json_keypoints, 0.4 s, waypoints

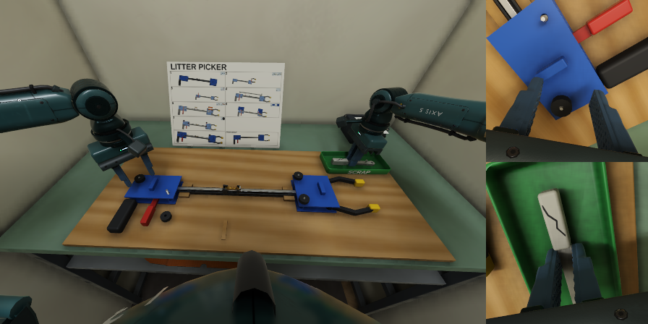R 570 -341 34, -1 4 -100, 100 2 0, 13. L 422 290 91, 1 0 -100, -70 71 0, 49. Base. Head 2 43. Camera 112 3 442, 73 3 -68, 4 -100 0
{"right": {"points": [570.8, -346.3, 153.8, 553.9, -341.6, 34.0, 586.5, -340.9, 33.8]}, "left": {"points": [421.1, 289.4, 211.3, 398.1, 314.2, 91.2, 446.1, 265.3, 91.5]}, "base": [0.0, 0.0, 0.000], "head": [0.041, 0.751]}

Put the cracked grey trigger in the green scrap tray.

{"right": {"points": [570.7, -346.2, 152.8, 547.3, -341.7, 33.0, 593.0, -340.7, 32.8]}, "left": {"points": [365.3, 230.7, 210.5, 331.7, 229.8, 90.3, 400.2, 232.5, 90.6]}, "base": [-0.1, 0.0, 0.000]}
